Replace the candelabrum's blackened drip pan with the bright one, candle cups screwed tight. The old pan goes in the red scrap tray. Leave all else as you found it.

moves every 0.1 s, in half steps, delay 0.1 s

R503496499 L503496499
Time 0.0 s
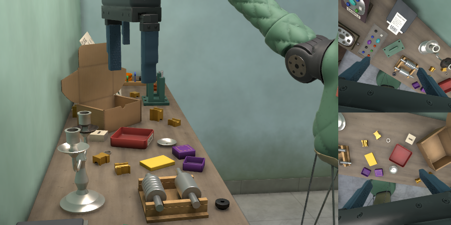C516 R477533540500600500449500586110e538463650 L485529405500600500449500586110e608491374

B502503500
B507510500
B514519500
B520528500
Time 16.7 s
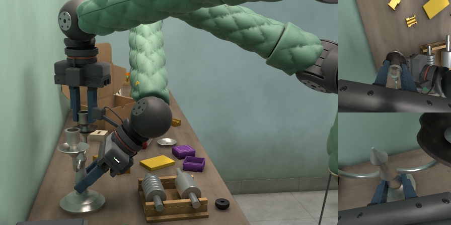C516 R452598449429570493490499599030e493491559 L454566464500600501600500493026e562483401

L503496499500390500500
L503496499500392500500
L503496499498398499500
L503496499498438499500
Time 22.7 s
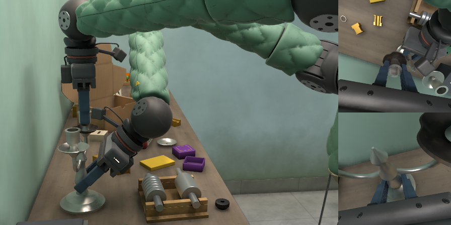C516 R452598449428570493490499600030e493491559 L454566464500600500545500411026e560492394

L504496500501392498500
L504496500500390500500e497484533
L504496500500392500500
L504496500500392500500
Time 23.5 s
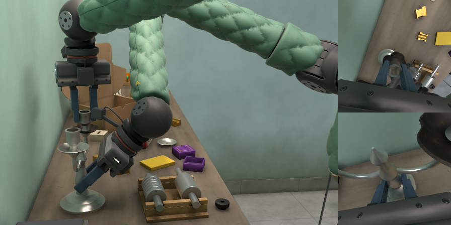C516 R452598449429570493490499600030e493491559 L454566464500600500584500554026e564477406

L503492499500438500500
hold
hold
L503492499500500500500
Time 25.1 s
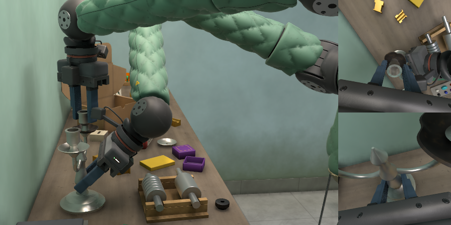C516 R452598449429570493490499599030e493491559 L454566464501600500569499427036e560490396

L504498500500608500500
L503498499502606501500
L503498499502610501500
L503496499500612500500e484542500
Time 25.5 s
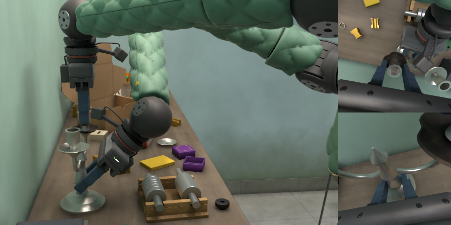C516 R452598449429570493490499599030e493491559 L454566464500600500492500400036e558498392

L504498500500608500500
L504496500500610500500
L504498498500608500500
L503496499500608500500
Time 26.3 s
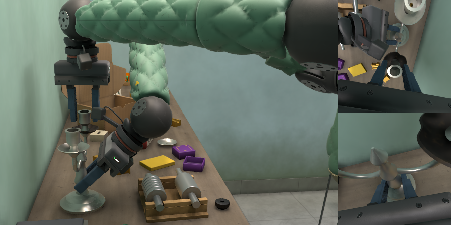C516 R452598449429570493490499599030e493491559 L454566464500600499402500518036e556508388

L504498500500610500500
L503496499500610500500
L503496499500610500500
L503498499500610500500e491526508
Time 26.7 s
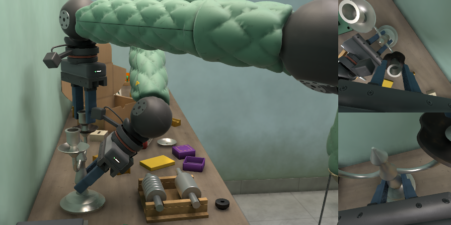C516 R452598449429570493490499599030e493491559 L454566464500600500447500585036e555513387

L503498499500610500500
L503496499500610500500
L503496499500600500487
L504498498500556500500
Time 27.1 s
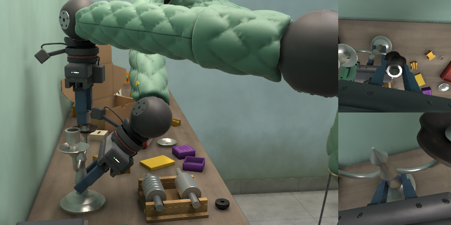C516 R452598449429570493490499599030e493491559 L454566464500600500525500597036e555516386

L503496499500504500500
L503496499500450500500
L503496499500410500500
L503494499500394500500e495492518
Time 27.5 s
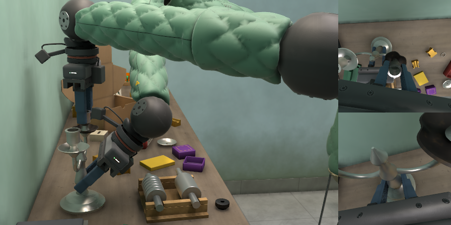C516 R452598449429570493490499599030e493491559 L454566464500600500495500600026e555515386

L503494499500390500496
L503496499500392500500
L503496499500392500500
L504496498500390500500
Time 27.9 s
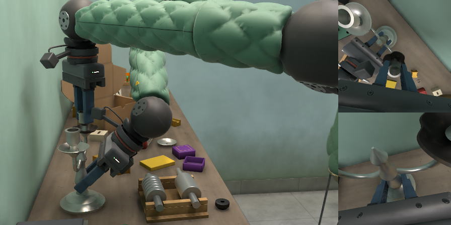C516 R452598449429570493490499599030e493491559 L454566464500600500423500564026e555511387

L504496498500390500500e497488517
L504496498500390500500
L504496498500390500500
L504496498500392500500
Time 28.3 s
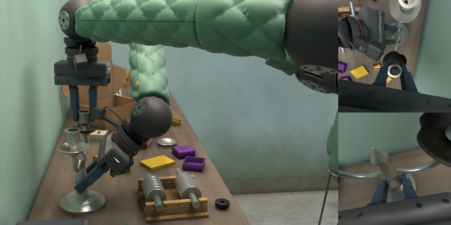C516 R452598449429570493490499599030e493491559 L454566464500600500401500485026e556506388

L504496498500392500500
L504496498498392499500
L504496500498390499500e497484526
L505496499500390500500
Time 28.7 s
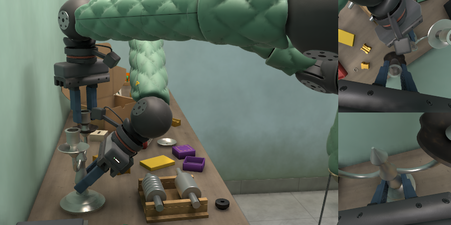C516 R452598449429570493490499599030e493491559 L454566464500600500444500417026e557501390

L505494499500388500500
L505496499498394499500
L504496500498392499500
L504496500500390500500e497482529
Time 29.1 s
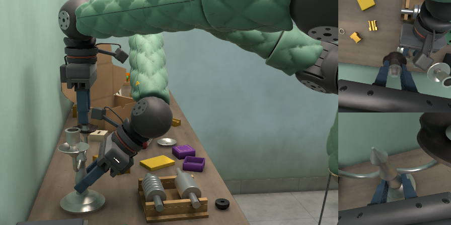C516 R452598449429570494490499600030e493491559 L454566464500600500525500403026e559495393

L504496500500390500500
L504496500498390499500
L504494500500392500500
L504496500500390500500
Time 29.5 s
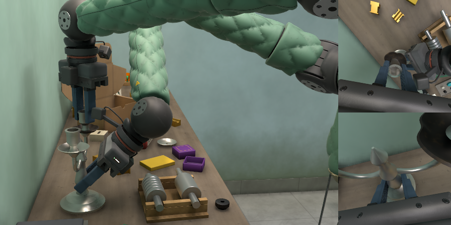C516 R453598449428570494490499600030e493491559 L454566464500600500588500453026e561488397

L504494500500390500500
L504494500500390500500
L503492499500392500500e497482542
L503492499500390500500e497482545
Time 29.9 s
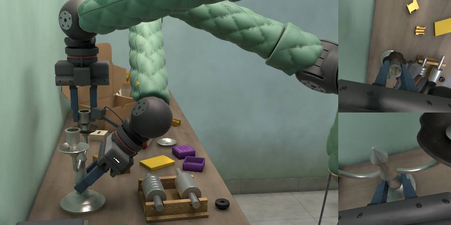C516 R452598449428570493490499599030e493491559 L454566464500600500594500535026e563480403

L503490502500400500500e497488542
L503490499500438500500
L503490499500478500500
hold
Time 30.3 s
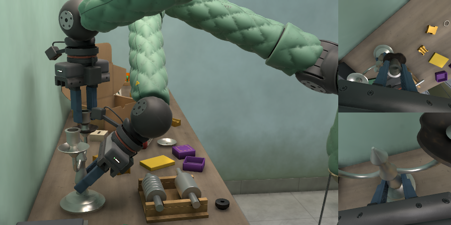C516 R452598449429570493490499599030e493491559 L454566464500600500566500575026e564476408

hold
L504492500500506500510
L504492500500518500500
L503492499500554500500
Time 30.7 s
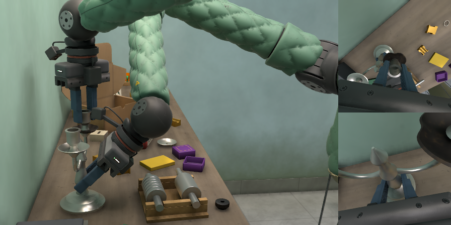C516 R452598449428570493490499599030e493491559 L454566464500600500571500571028e564476407

L503492499500590500500
L504500498500606500500
L503502499501608498500
L504500500501610498500
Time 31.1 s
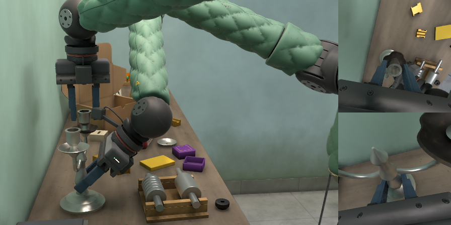C516 R452598449429570493490499599030e493491559 L454565464500600500600500504036e562483400

L504498500500610500500
L503496499499610502500
L503498499500610500500e482546492
L504498500500608500500
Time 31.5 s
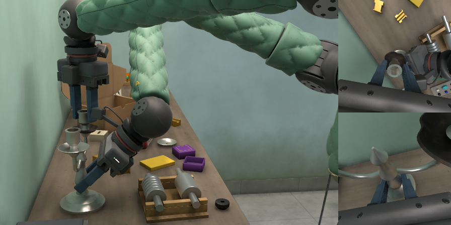C516 R452598449429570493490499599030e493491559 L454565464501600500570500428036e560491395

L504498500500610500500
L503496499500610500500
L503496499500610500500
L503496499502608501500
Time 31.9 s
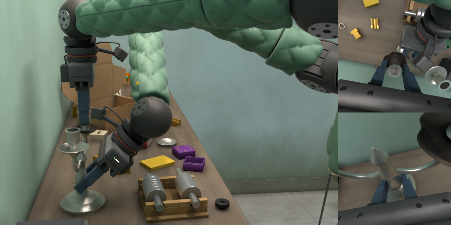C516 R452598449429570493490499599030e493491559 L454565464500600499492499400036e558498392

L503498499502608501500
L504498498500610500500e486536504
L504498500500608500500
L503496502500608500500
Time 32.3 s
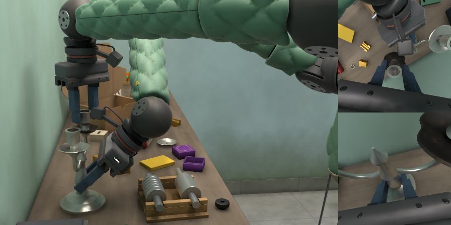C516 R452598449429570493490499599030e493491559 L454566464500600500421500438036e557503389

L503496499500610500500
L503498499500608500500
L503496499500608500500
L503498499500608500500
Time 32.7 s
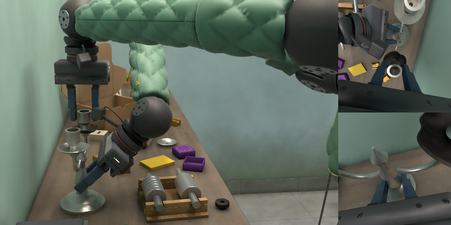C516 R452598449429570493490499599030e493491559 L454566464500600500402500517036e556509388

L503496499500610500500e488530509
L504496500500610500500
L504496500500610500500
L503498499500608500500
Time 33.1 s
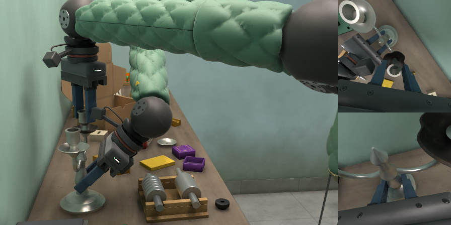C516 R452598449429570493490499599030e493491559 L454566465500600500448500585036e555513387

L501496498500608500500
L503498499500608500500
L504498500500598500487e492522509
L504496500500556500500
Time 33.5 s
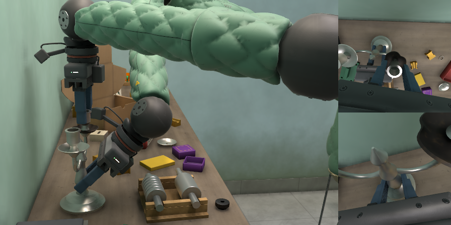C516 R452598449429570493490499599030e493491559 L454566464500600500524500597036e554517386

L503496499500506500500
L503496499500450500500
L503496499500410500500
L503496499500394500496
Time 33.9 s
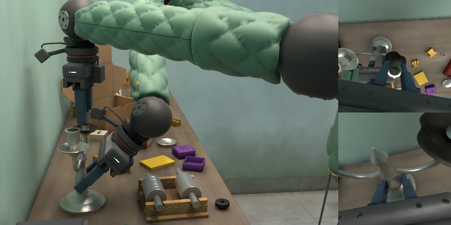C516 R452598449429570493490499599030e493491559 L454566464500600500495500600026e555516386

L503496499500390500500
L503496499500390500500e495492518
L503496499500390500500
L503496499500392500500
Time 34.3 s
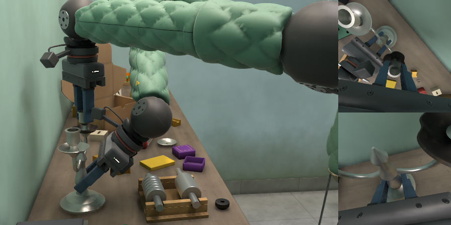C516 R452598449429570493490499599030e493491559 L454566464500600500423500563026e555512387

L503496499500392500500
L503496499500390500500e496488519
L503496499500390500500
L503496499500390500500
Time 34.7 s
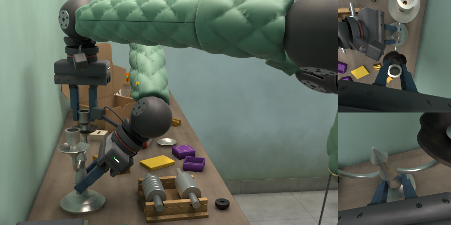C516 R452598449429570493490499599030e493491559 L454566464500600500401500486026e556507388

L505496499500388500500
L505496499500390500500
L503496499500392500500
L504496500498390499500e497486526
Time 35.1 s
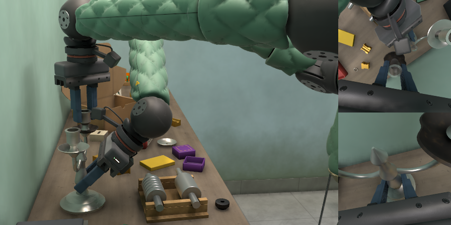C516 R452598449429570493490499599030e493491559 L454566464500600500444500417026e557502390

L504496500498390499500
L504496500500392500500
L503496499500390500500
L504496498500392500500e497486526
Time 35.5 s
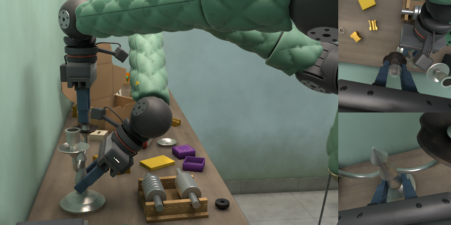C516 R452598449429570493490499599030e493491559 L454566464501600500526500403026e559496393

L504496500500392500500
L504496500500392500500
L504496500500394500500
L504496500500392500500
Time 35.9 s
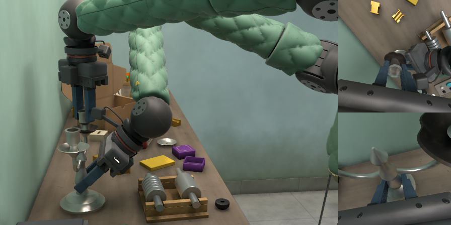C516 R452598449429570493490499599030e493491559 L454566464500600500589500454026e561489397

L503496499500392500500
L503494499500390500500e497482537
L503492499500390500500
L504492500500390500500
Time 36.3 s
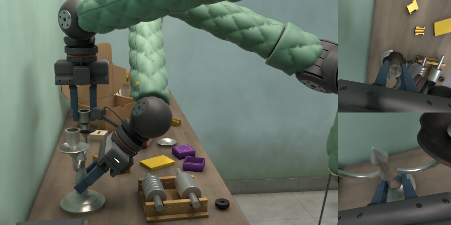C516 R452598449429570493490499599030e493491559 L454565464500600500593500535026e563481403

L503494499500400500500
L503494499500436500500
hold
hold
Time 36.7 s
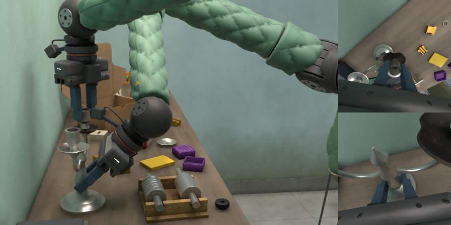C516 R452598449429570493490499599030e493491559 L454565465500600500566500575026e564476407

hold
L504492498
R503496499497500501518 L503488499
L504484500
L504482500
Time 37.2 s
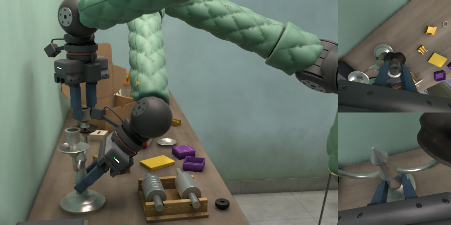C516 R452598449428570493490499599030e493491559 L454564464500600500567500575026e564476407

L503476499
R503498499 L503470499
L504460498
R505494499 L507454488
